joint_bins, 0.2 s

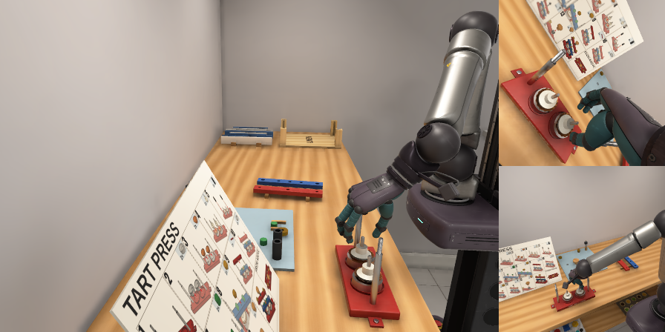R joints -62 15 -1 109 -49 48 73, 365 326 95, 6 -24 -97, 97 25 0, 47, tips 15 15 125, 24 77 126, 6 78 126, -10 41 59, -22 40 54. Torso joints 565. Base. Camera 540 1051 488, 8 -94 -32, -100 -9 0

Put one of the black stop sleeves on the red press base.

146 125 129 116 150 114 92 130 128 128 128 128 128 128 128 128 128 128 127 130 128 127 129 128 128 128 128
